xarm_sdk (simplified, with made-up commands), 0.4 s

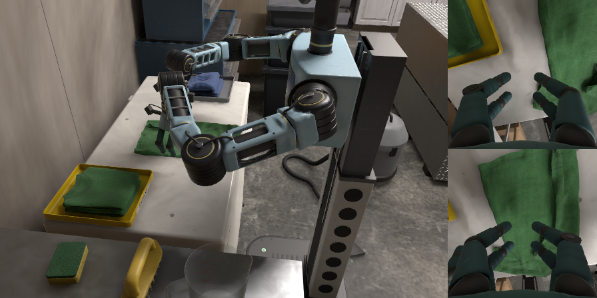R 485 -64 102, 9 0 -100, -20 -98 -2, 30, tips 19 -24 131, 19 22 130, -19 22 130, -19 -22 130. L 468 84 99, 6 0 -100, -27 -96 -2, 35, tips 19 26 131, 19 -25 131, -19 -26 131, -19 26 131. Base. Camera 193 983 764, 10 -80 -59, -99 -13 1
right.set_servo_cartesian([484.8, -64.1, 102.5, -179.0, -5.1, -11.4])
right.set_gripper_position(231)
right.move_thumb(18.7, -24.4, 130.6)
right.move_index(18.6, 22.2, 130.0)
right.move_middle(-18.6, 22.1, 130.2)
right.move_ring(-18.6, -22.4, 130.2)
left.set_servo_cartesian([467.9, 83.7, 99.2, -179.1, -3.3, -15.8])
left.set_gripper_position(268)
left.move_thumb(18.5, 25.9, 131.4)
left.move_index(18.6, -25.5, 131.1)
left.move_middle(-18.6, -26.0, 131.2)
left.move_ring(-18.6, 26.2, 131.0)
base.move(0.0, 0.0, 0.0)

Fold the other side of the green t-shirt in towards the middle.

right.set_servo_cartesian([532.3, -50.8, 89.9, -179.0, -9.8, -5.9])
right.set_gripper_position(274)
right.move_thumb(18.8, -26.3, 131.1)
right.move_index(18.6, 25.7, 130.9)
right.move_middle(-18.6, 25.7, 131.1)
right.move_ring(-18.6, -26.3, 131.1)
left.set_servo_cartesian([422.4, 85.6, 82.2, -179.7, -1.5, -22.2])
left.set_gripper_position(271)
left.move_thumb(18.5, 26.1, 131.4)
left.move_index(18.6, -26.4, 131.0)
left.move_middle(-18.6, -25.9, 131.2)
left.move_ring(-18.6, 26.2, 131.4)
base.move(0.0, 0.1, 0.0)
